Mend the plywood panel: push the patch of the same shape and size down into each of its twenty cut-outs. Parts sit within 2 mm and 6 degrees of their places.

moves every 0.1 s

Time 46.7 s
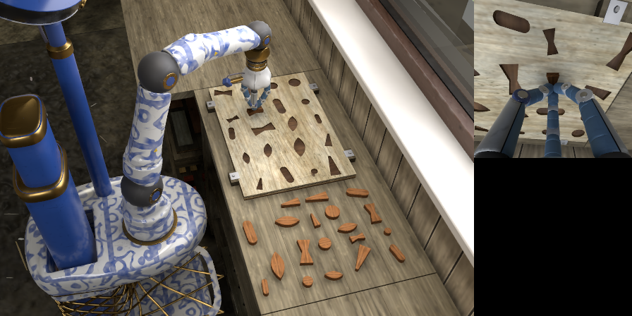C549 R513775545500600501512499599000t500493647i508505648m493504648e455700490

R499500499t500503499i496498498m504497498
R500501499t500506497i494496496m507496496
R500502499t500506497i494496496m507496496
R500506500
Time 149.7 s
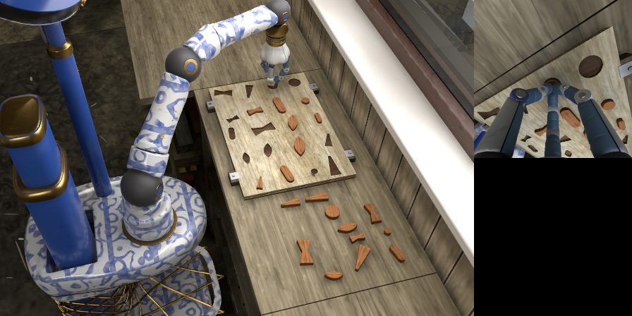C549 R529777576501600500569500428000t500492647i506503647m492504647e465723526

R500516500m504498500
R500520500t500506497i492495496m508496496
Rt500512493i484491490m515491490
R501521500t500516490i479487485m520488486
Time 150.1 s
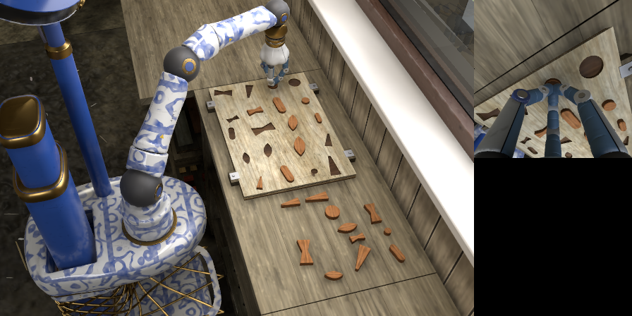C549 R528777576501600501569500428000t500493646i505503646m494504646e464723526

R501520500i480488486m519489487
Rt500515492
R501517500t500514492i481489487m518490488
R502503497t500507495i489493492m511494492
R503488491t500493499i505502498m496502498
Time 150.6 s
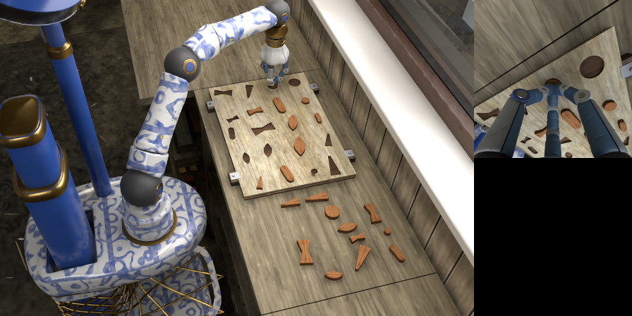C549 R528777576501600501569500428000t500493646i505503646m494503646e465723526

R507484478t500484501i515509501m486509501
R509488466t500484501i516510501m485509501
R512495458m488507502
R513497453i506504501
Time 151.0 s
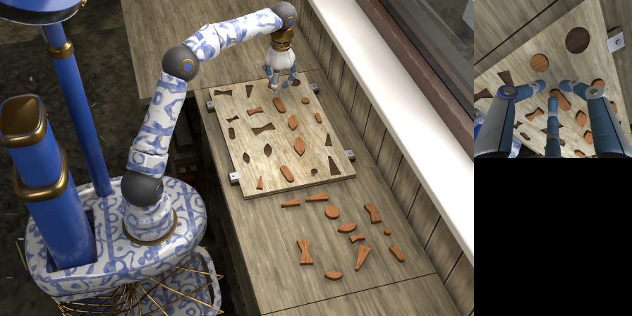C549 R532773562500600500569500428029t500477646i519511646m481511646e464717519

R514498451e497485482
R514499451
R513499452
R513499451
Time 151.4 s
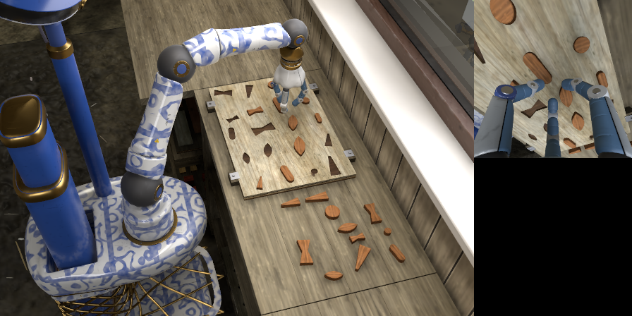C549 R538772541500600501569500428033t500476646i521512647m479512646e463710510

R514499451
R514499452
R513500452
R513500451
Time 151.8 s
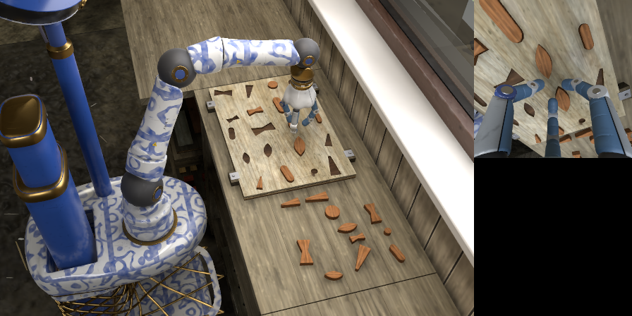C549 R543772519500600501569500428033t500476646i521512647m479512646e464707502

R514500451
R514500451e508499490
R513500451e510500491
R513500452e512501490
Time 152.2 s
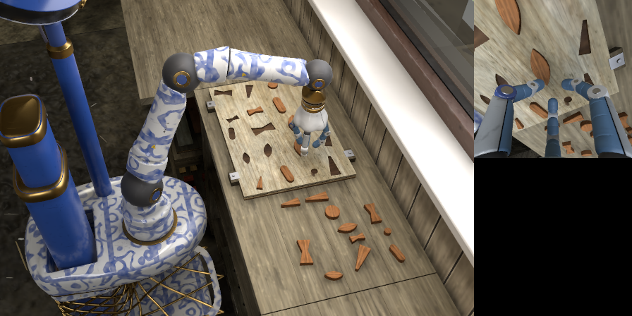C549 R549772498500600500569500428033t500476646i521512647m479512646e468706497

R513500452e514503489
R513501452
R513504453
R512506457
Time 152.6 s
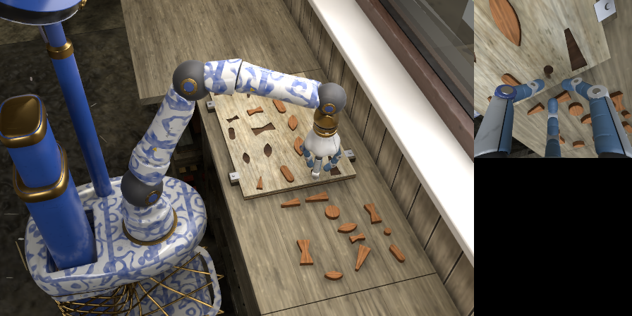C549 R554773477500600500569500428033t500476646i521512647m479512646e475708492

R509509467
R506512477
R504511487
R502508494
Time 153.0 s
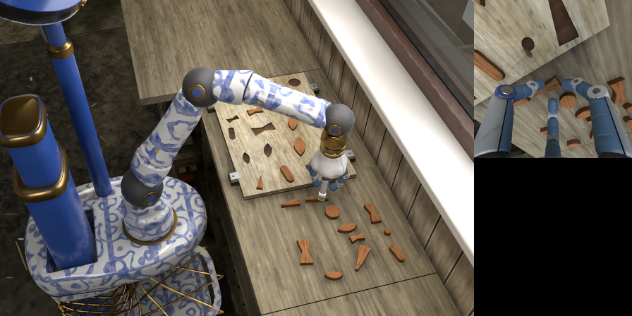C549 R557777466500600500569500428033t500476646i521512647m479512646e480710489

R500504499
hold
hold
hold
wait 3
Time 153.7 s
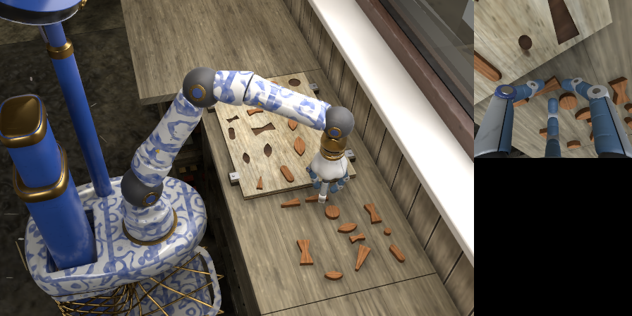C549 R557779466500600500569500428033t500476646i521512647m479512646e480710489

R500506500500499500500
R500512500500498500500
R500511501
R500506501
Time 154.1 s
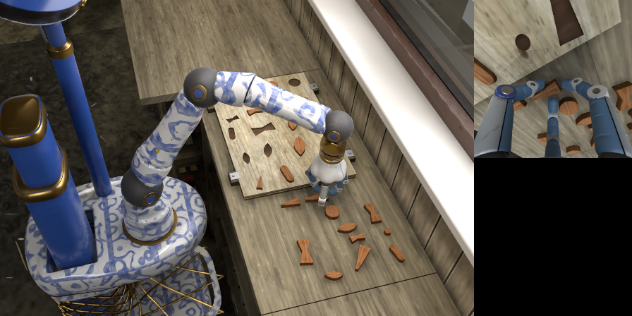C549 R557782466500600500571500429033t500476646i521512647m479512646e481710489

R499503500
hold
hold
hold
Rt500507500i495497500m506497500
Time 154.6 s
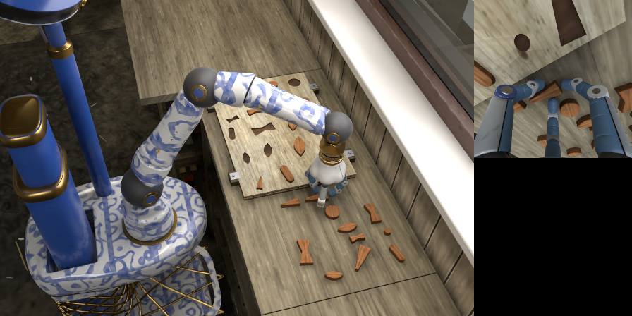C549 R557783466500600500571500429033t500476646i521512647m479512646e481710489

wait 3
Rt500502500m503498500
Rt500503500m505497500
Ri499499499m506496499
Rt500504500m507495499
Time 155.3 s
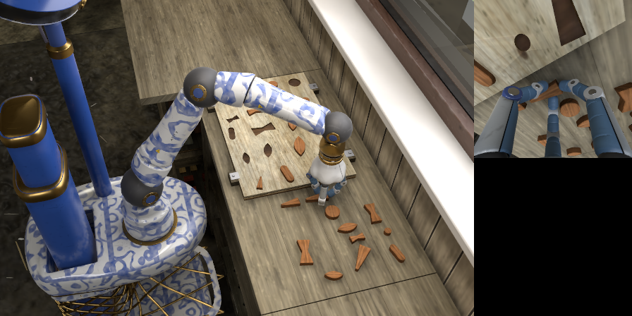C549 R557783466500600500571500429021t500482647i517510647m485509648e481710489

Rt500504499i499498499m507495497
Rt500504498i498498499m506494496
hold
hold
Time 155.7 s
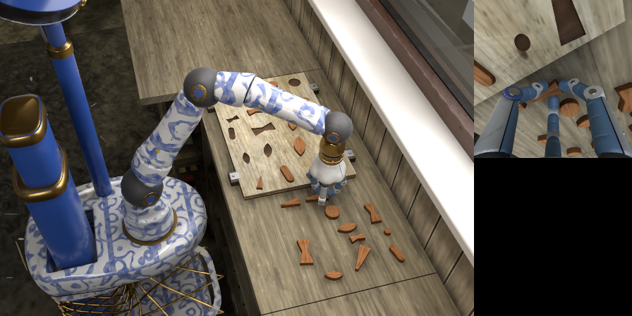C549 R557783466500600500571500429020t500482647i517509647m485509647e481710489

R500491500
R500481502500499500500
R495477512500495500500
R489478524500491500500
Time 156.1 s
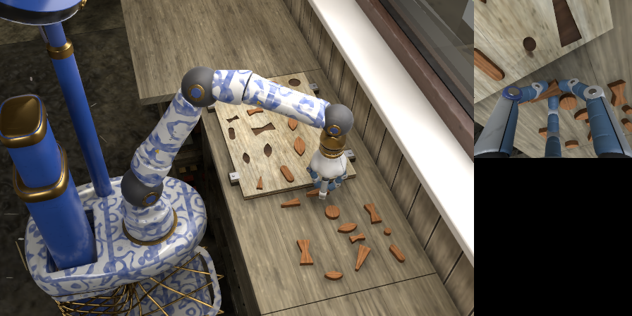C549 R557777468500600500573500431020t500482647i517509647m486509647e478709489

R483483537500488500500
R479490545500486500500e474489508
R477495549500485500500
R477498550500485501500
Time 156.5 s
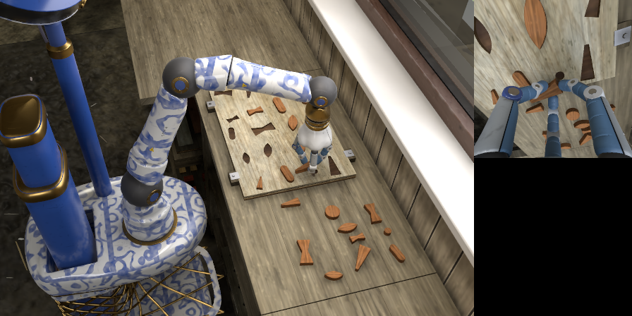C549 R548772486501600500585499448020t500482647i517509647m486509647e467704491

R478499549500485501500
R478500549501485501500
R477500549501486500500
R477500549500486500500
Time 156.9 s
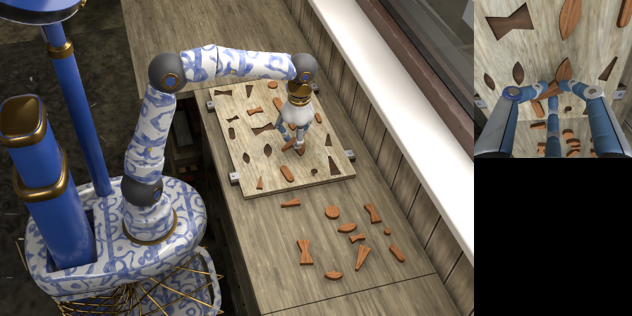C549 R539772508501600500595499468020t500482647i517509647m486509647e459701492

R477499550500485501500
R477500550501485501500
R477500549501485500500
R477500549501485500500
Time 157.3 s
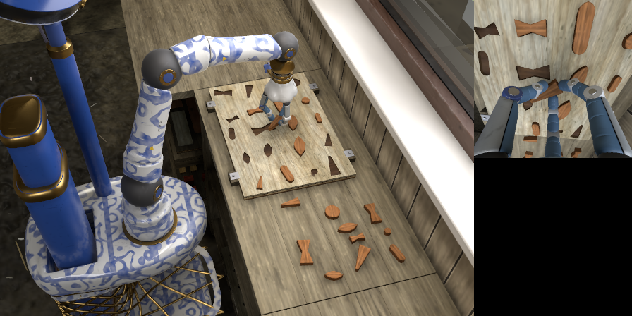C549 R530771527500600500599500487020t500482647i517509647m486509647e456701496

R478501549501486501500
R478501549500486501500e496507520
R477500549500485500500e496508522
R477501549501485500500
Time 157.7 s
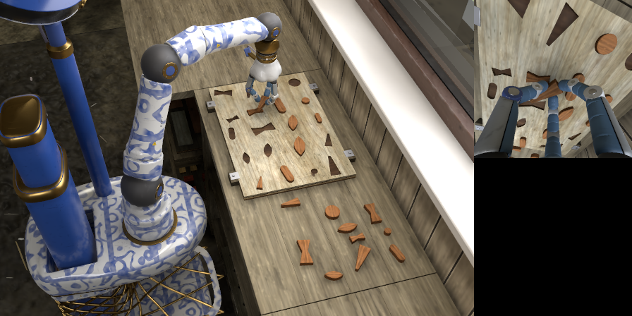C549 R519772552500600499599500512020t500482647i517509647m486509647e454704504

R479503545501485501500
R481505541501485501500
R485507533501486500500
R489508523501487500500
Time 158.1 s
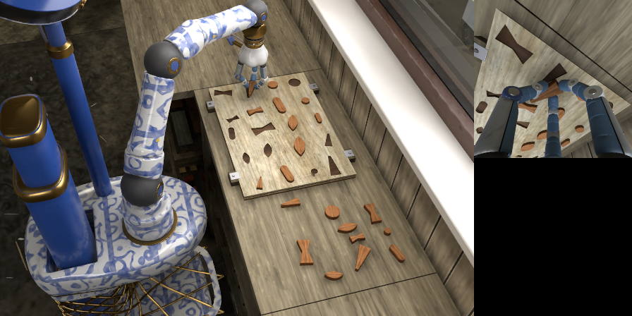C549 R511774569500600500594500534020t500482647i517509647m486509647e455709512

R494508513501490500500
R498507506500494500500
hold
hold
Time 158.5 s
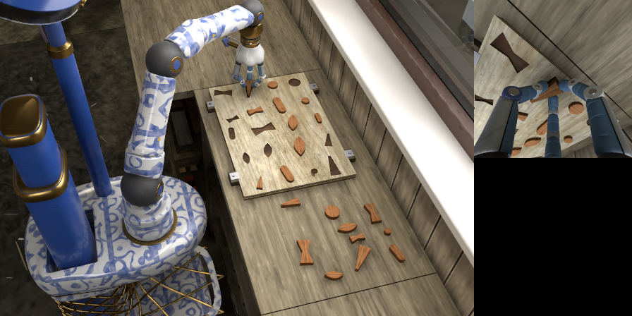C549 R509776573500600499590500543020t500482647i517509647m486509647e455710514

R500499499501500500500
hold
hold
hold
hold
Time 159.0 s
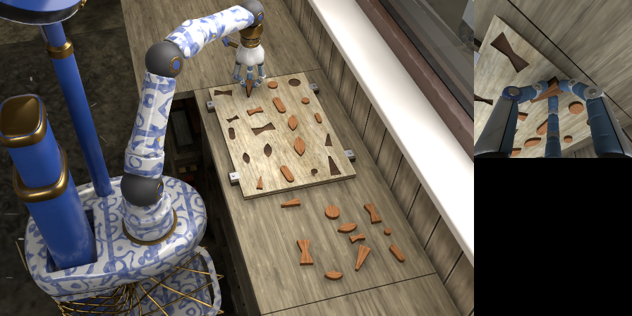C549 R510776573500600500590500544020t500482647i517509647m486509647e455710514

R500503500500502500500
R500505500500503500500
R500505499
R500505499
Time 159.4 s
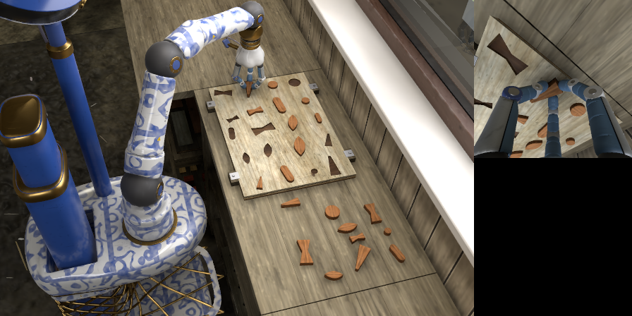C549 R509778573500600500591500541020t500482647i517509647m486509647e455710514

R500504500
R500504500
hold
hold
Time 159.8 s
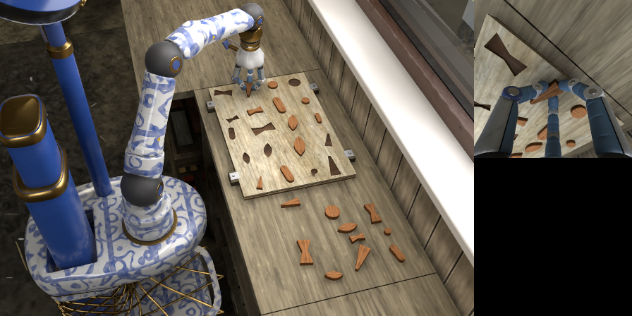C549 R509779573500600500591500541020t500482647i518509647m486509647e455710514

R500501500t500501500i499501500m499500500
R500500500t500501500m499500500
Rt500499500i501500500
Rt500499500i502500500m500500499
Rt500498500m499500500
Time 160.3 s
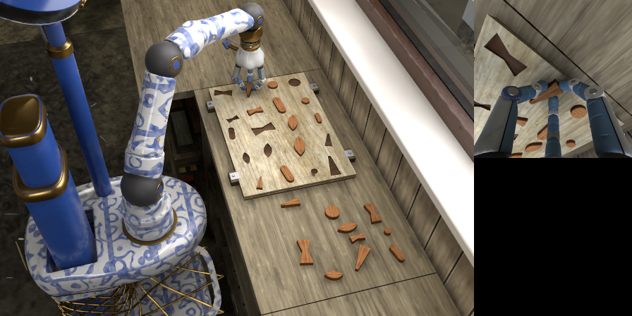C549 R509779573500600500591500541022t500481647i518509647m484510647e455710514

R500498500t500497500i503501500m498501500
R500491500t500493500i505503500m494503500
R500484500i504503500m494503500
R500488500i502502500
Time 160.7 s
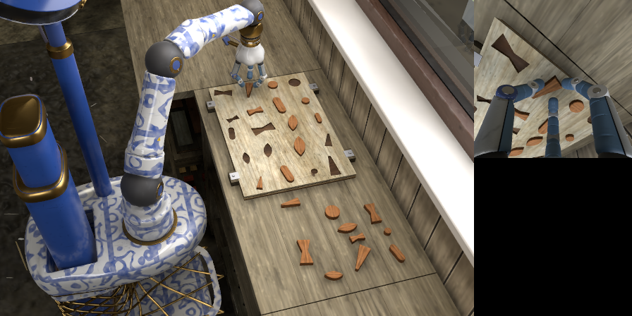C549 R509775573500600500591500541034t500475647i523512647m479512647e455710513

Ri500501500
hold
hold
R500498498t500507500i495498500m505497500
R500497496
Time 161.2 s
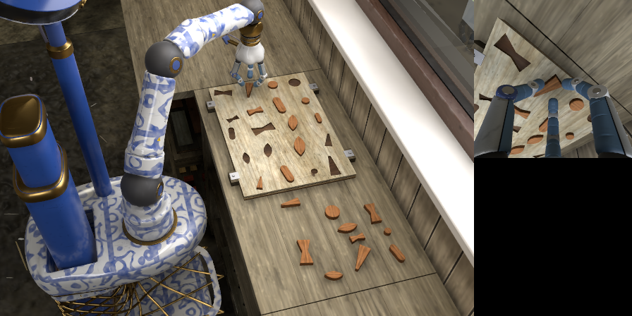C549 R509774573500600500591500541031t500477647i521512647m480512647e455709513

R500498495t500507500i495498500m505497500
R499500496t500507500i495497500m505497500
R499500496t500506500i495497500m505497500
R499500496t500507500i495497500m505497500
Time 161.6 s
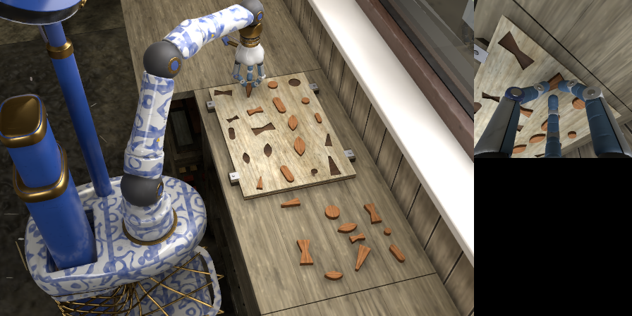C549 R509774571500600500591500541018t500485647i516509647m485509647e454708512

R500500497t500507499i495497499m505497499
R500501497t500507499i495497499m505497499
R500501497t500506500i495497500m505497500
R500501497t500505500m504497500
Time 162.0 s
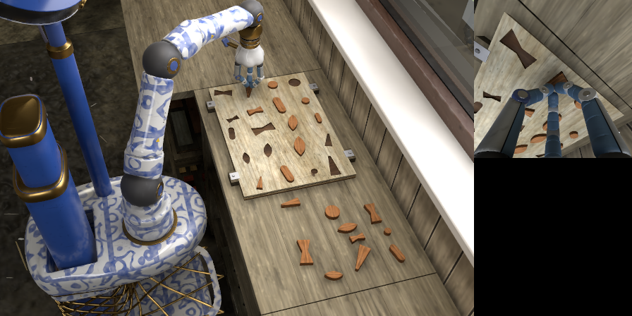C549 R509774570500600500591500541003t500494647i510506647m491506647e454708511

Ri496498500m504497500
R500501500i495497500m505497500
R500506500i496498499m503498499
R500511500t500506497i495496496m506496496
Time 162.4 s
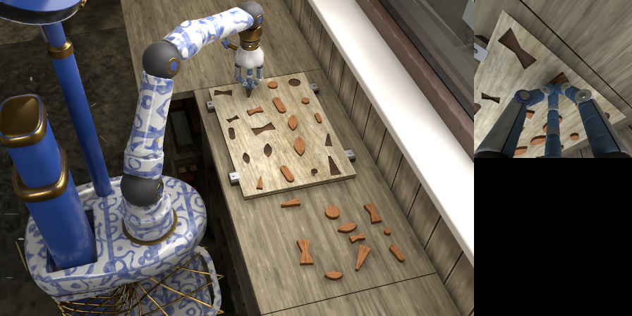C549 R509776569500600500591500541000t500494648i507505648m493504647e454708511

R500512500t500505497i495497496
R500516500t500511494i488493492m511493493
R501519500t500515491i482489488m517489488
R500518500t500516491i481488487m519488487
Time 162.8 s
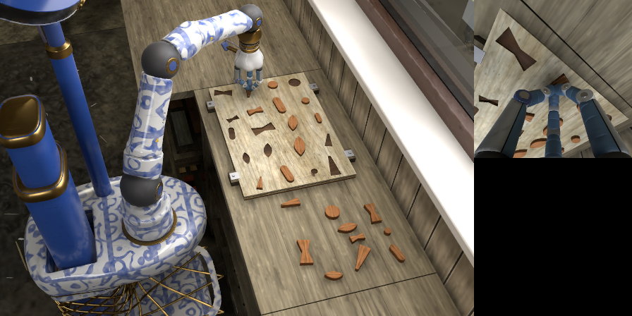C549 R509777569501600501591499541000t500496646i506505646m494505646e454707511

R501518501
R501518501
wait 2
R502502498t500512493i484489489m515489489
R503488492t500498498i497497496m503496496
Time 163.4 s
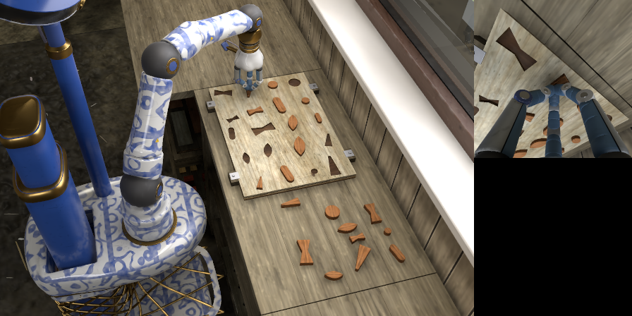C549 R509777569500600500591500541000t500496646i506505646m495505646e454708510

R506484478t500483500i511505500m488505500
R508487465500499500500t500480500i516509501m483508501e494488480
R511495456t500483501
R512497450500498500500i509505501
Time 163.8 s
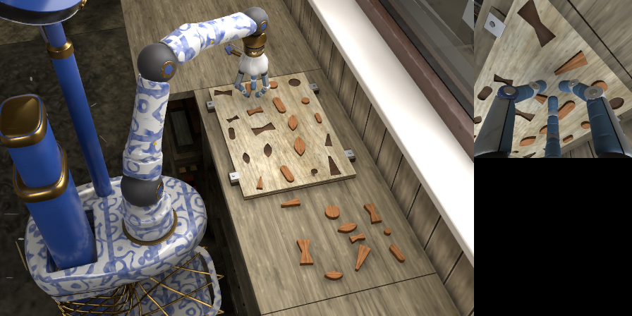C549 R512773555500600500591500542028t500477646i519511646m481511646e452703502

R513498446
R513499447499499500500m499501500
R513499447499499500500
R513499447499498500500
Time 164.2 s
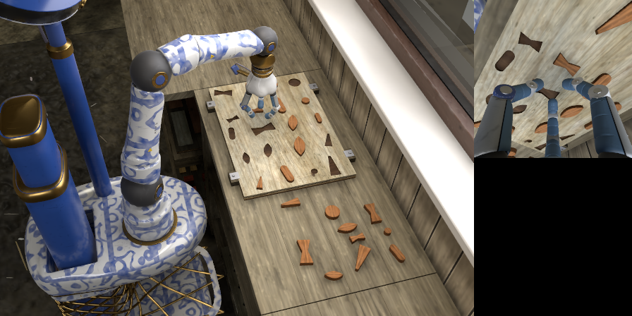C549 R518773532500600501590500544035t500474646i522513646m478513647e450698488

R512499447
R512500448499499500500
R513500447499499500500
R513500447499498500500
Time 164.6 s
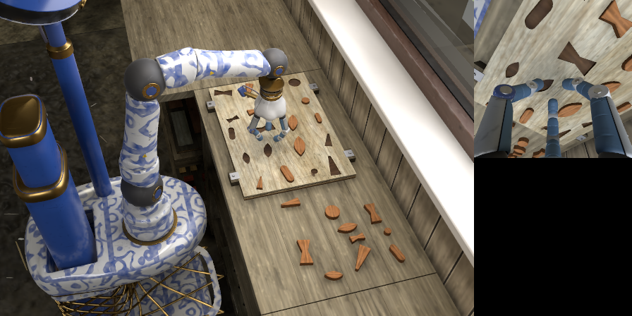C549 R523773509500600500589500546035t500474646i522513646m478513647e449697479

R513499447
R513500447499499500500
R513500447500499500500
R513500447500499500500
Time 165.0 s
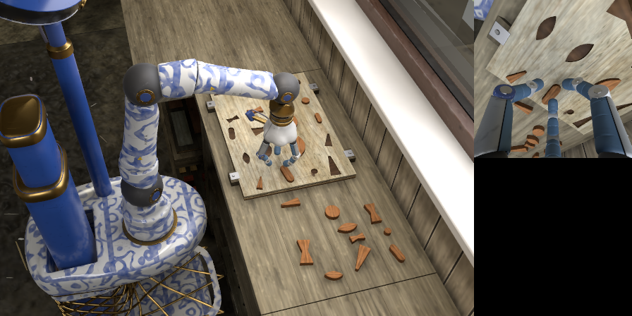C549 R527773488500600500588500548035t500474646i522513646m478513647e449696475

R513499447499498499500
R513500447
R513500447499499500500e518504508
R514500447499499500500e523506510
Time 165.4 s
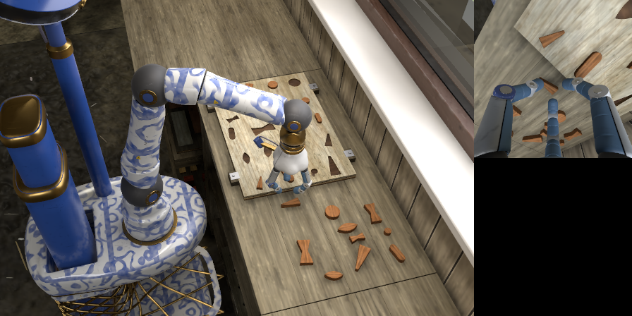C549 R533772465500600501587500550035t500474646i522513646m478513647e455697476

R514501448499498500500
R513502448
R512504451499499499500
R510506456499498499500
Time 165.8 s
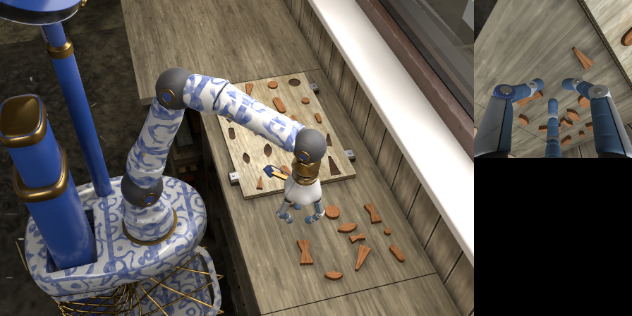C549 R539773440500600500586500552035t500474646i522513646m478513647e468701477

R508509466
R506512476500499500500
R503511487500499500500
R502508495499498499500
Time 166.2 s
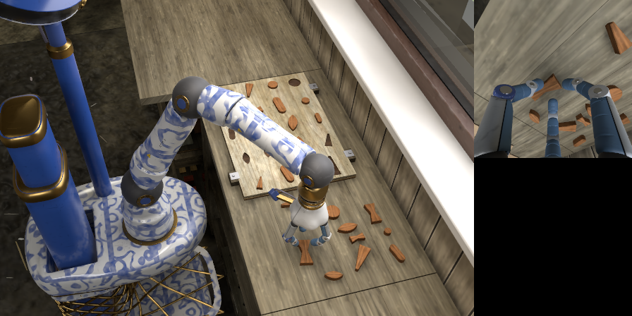C549 R541778428499600501584500554035t500474646i522513646m478513647e476705474

R500504499499499499500
hold
hold
hold
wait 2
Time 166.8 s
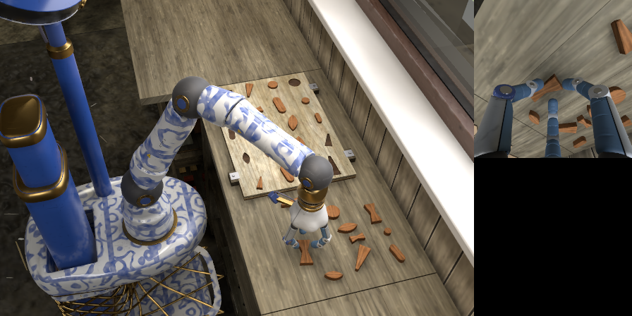C549 R541779428500600500584500554035t500474646i522513646m478513647e476705474

hold
R500506500
R500511500
R500510500
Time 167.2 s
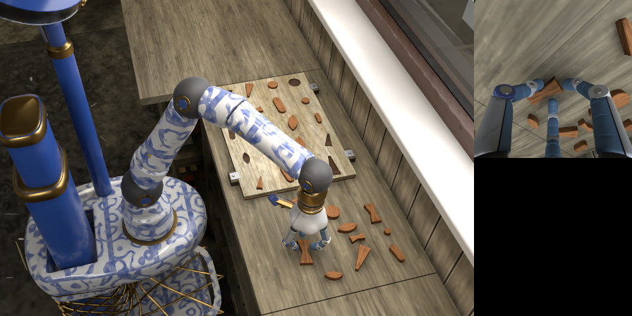C549 R541782428500600500584500554035t500474646i522513646m478513647e476705474

R500506500
R499503500
hold
R500500500
hold
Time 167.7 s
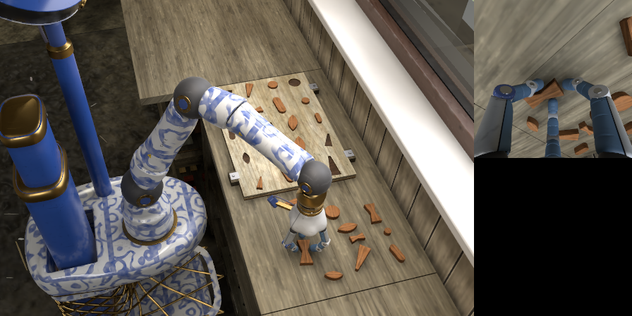C549 R541783428500600500584500554035t500474646i522513646m478513647e476705474

Rt500509500i494497500m507496500
hold
Rt500507500
Rt500503500m504498500
Rt500504500i499499500m506496499
Rt500505500i498498500m508495498
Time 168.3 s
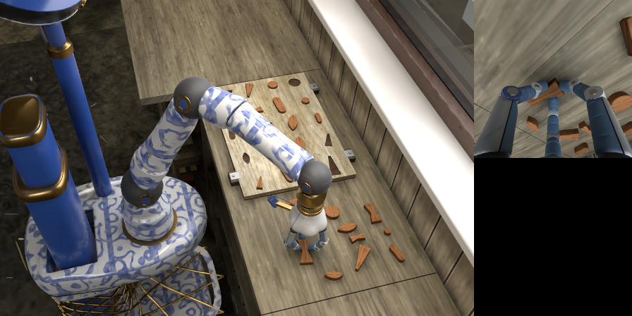C549 R541783428500600500584500554023t500482647i517510647m483510648e476705474

Rt500506499m510493497
Rt500506498i497497500m511492495
Rt500507496i496497499m512491493
Rt500507494i495497497m510491493
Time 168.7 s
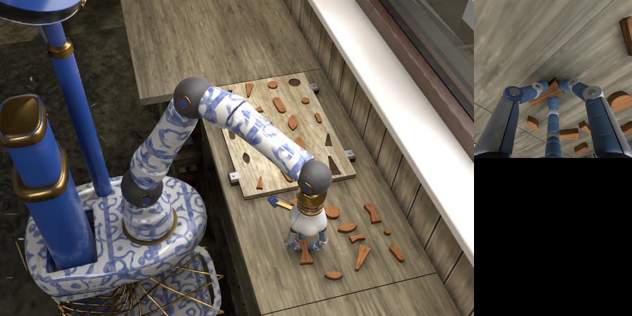C549 R541783428500600500584500554022t500482648i518509648m484510648e476705474

hold
hold
hold
R500491500e500500502
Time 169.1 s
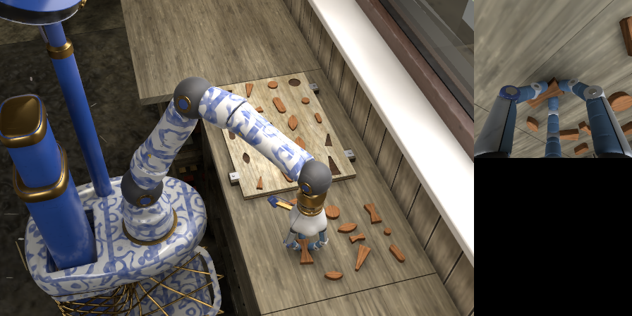C549 R541783428500600500584500554021t500482646i517509647m485510647e476705474

R500481502500501500500e497499503
R498477513500505500500
R495477526500509500500
R493483539500513500500
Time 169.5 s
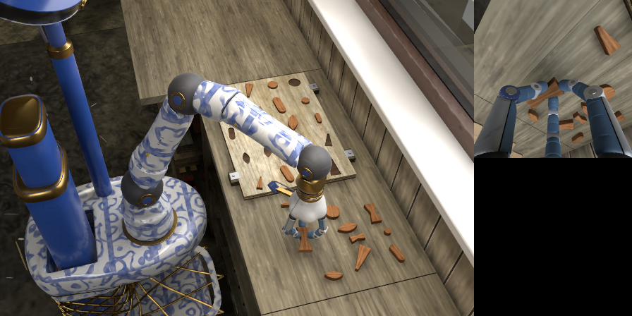C549 R540774434501600500588500548021t500482646i517509647m485510647e472703477

R491491547500516501500
R491496551500517501500
R491498552501516500500
R490499552501516500500
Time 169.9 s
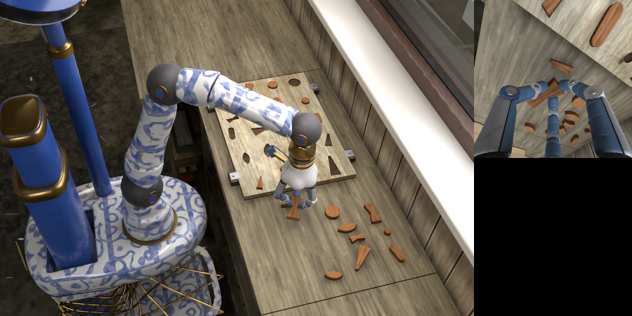C549 R537772455500600499597500526021t500482645i517509647m485510647e460699479

R490499551501517500500
R490500551501517500500
R490500551501517501500
R491500552500517501500
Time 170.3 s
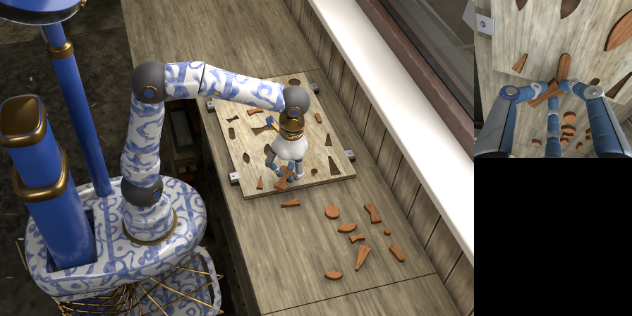C549 R533772478500600500600500501021t500482645i517509647m485510647e452697479

R491500551500517500500
R490500551501516500500
R490500551501516500500e497501514
R491500552501517500500
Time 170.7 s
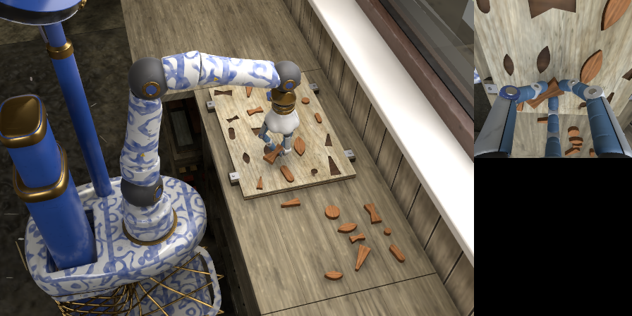C549 R529772500500600499597500476021t500482645i517509647m485510647e451697483

R491501551501517500500
R491502548501517500500
R492504544501516500500
R494507535501515500500
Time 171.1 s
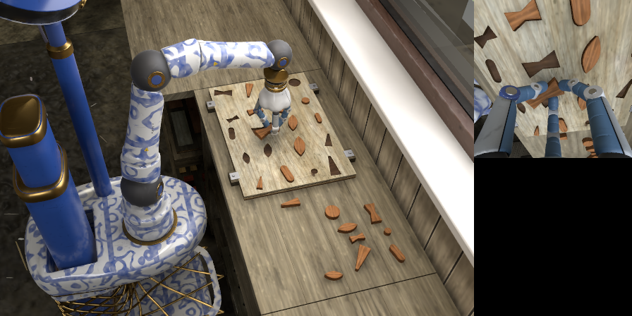C549 R525773521500600500588500453021t500482645i517509647m485510647e451699492

R496509525500513500500
R497508514500510500500
R499506506501506500500
R500503501501503500500
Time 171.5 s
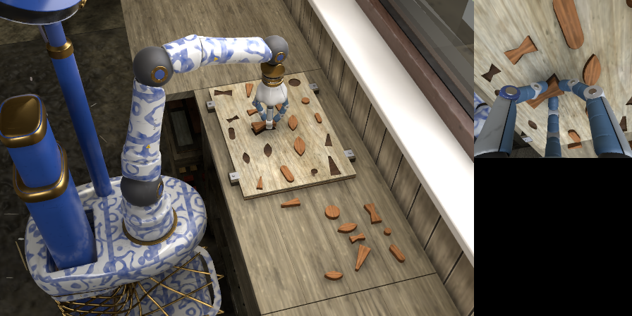C549 R524776529500600500580500440021t500482645i517509647m485510647e451701496

R500501500
hold
R500500500
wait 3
R500503500499500499500
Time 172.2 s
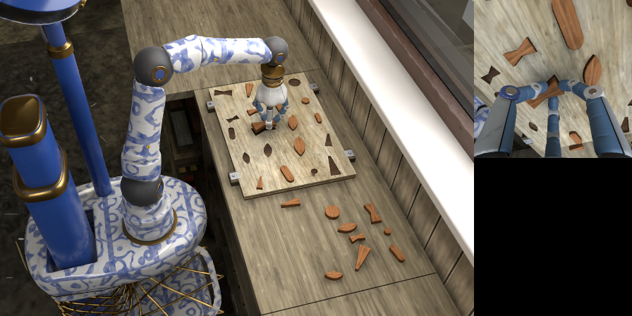C549 R524776529500600500579500439021t500482645i517509647m485510647e451701496

R500507500499500498500
R499507500
R500505500
R500504500
